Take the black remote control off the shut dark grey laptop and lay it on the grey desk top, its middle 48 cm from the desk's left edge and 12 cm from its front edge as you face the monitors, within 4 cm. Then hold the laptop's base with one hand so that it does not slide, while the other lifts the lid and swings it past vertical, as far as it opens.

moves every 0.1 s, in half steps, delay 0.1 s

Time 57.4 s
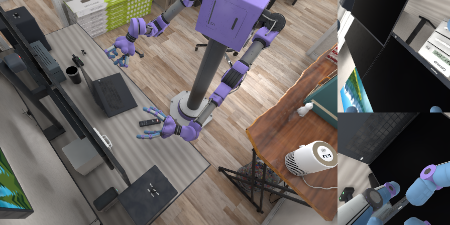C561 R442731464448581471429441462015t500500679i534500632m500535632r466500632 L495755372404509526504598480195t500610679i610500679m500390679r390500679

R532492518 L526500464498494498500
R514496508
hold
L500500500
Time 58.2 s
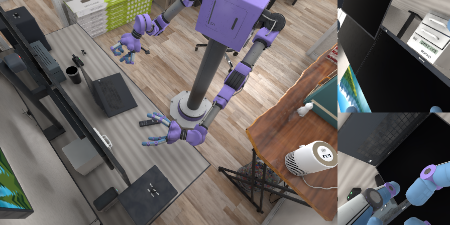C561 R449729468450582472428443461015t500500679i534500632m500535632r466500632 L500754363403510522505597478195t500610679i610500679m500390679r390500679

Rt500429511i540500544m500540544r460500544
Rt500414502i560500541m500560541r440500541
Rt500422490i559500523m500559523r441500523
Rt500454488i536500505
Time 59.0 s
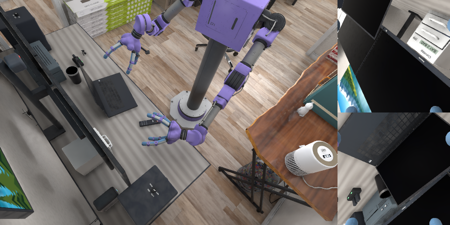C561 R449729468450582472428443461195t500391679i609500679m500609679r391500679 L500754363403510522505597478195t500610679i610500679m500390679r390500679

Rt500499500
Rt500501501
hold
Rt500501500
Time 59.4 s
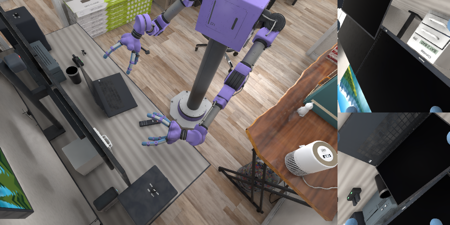C561 R449729468450582472428443461195t500390679i610500679m500610679r391500679 L500754363403510522505597478195t500610679i610500679m500390679r390500679

hold
hold
hold
hold
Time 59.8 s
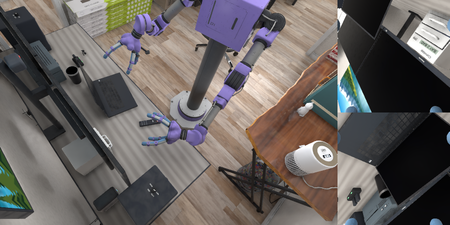C561 R449729468450582472428443461195t500390679i610500679m500610679r391500679 L500754363403510522505597478195t500610679i610500679m500390679r390500679

hold
hold
hold
hold
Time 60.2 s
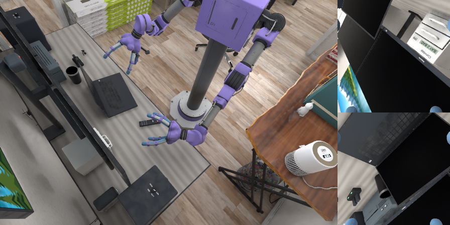C561 R449729468450582472428443461195t500390679i610500679m500610679r391500679 L500754363403510522505597478195t500610679i610500679m500390679r390500679

done
